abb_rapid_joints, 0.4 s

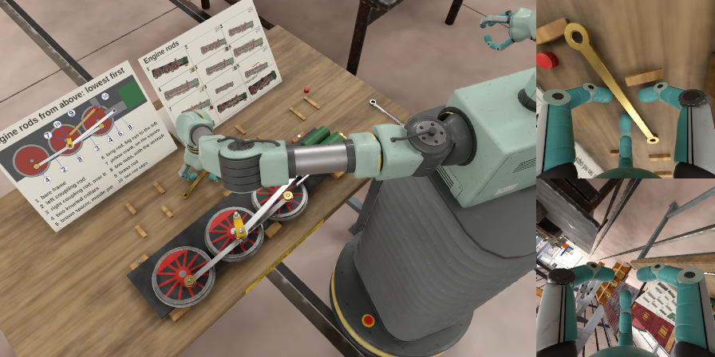R joints 64 88 -69 136 -136 44 104, 468 -312 212, 74 35 -58, -53 83 -16, 34, tips 0 -25 133, 22 13 133, -21 12 133. L joints 97 81 -126 76 -100 68 -168, 383 637 2, 7 1 -100, -78 -62 -6, 40, tips 0 28 132, 24 -14 133, -25 -14 132. Torso joints 369. Base. Camera -348 685 1071, 51 -18 -84, -33 -94 0
T_ROB_R: MoveAbsJ [63.9,87.9,-69.0,135.5,-135.5,44.2,104.5], vmax, fine, tool0;
T_ROB_R: g_MoveTo 33.6;
T_ROB_R: Set_thumb [0.0,-25.0,132.5];
T_ROB_R: Set_index [21.5,12.5,132.9];
T_ROB_R: Set_middle [-21.2,12.3,132.9];
T_ROB_L: MoveAbsJ [96.7,81.0,-125.7,76.2,-99.8,68.1,-167.8], vmax, fine, tool0;
T_ROB_L: g_MoveTo 40.3;
T_ROB_L: Set_thumb [0.0,27.9,132.4];
T_ROB_L: Set_index [24.3,-14.3,132.8];
T_ROB_L: Set_middle [-24.6,-14.1,132.3];
Set_torso [369.0];
Set_base [0.0,0.0,0.0];

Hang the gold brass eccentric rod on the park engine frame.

T_ROB_R: g_MoveTo 34.1;
T_ROB_R: Set_thumb [0.0,-24.4,132.7];
T_ROB_R: Set_index [21.4,12.5,132.9];
T_ROB_R: Set_middle [-21.0,12.8,133.0];
T_ROB_L: g_MoveTo 27.2;
T_ROB_L: Set_thumb [0.0,20.8,132.5];
T_ROB_L: Set_index [17.0,-9.5,132.8];
T_ROB_L: Set_middle [-18.3,-10.9,132.3];
Set_base [-0.2,0.1,0.0];
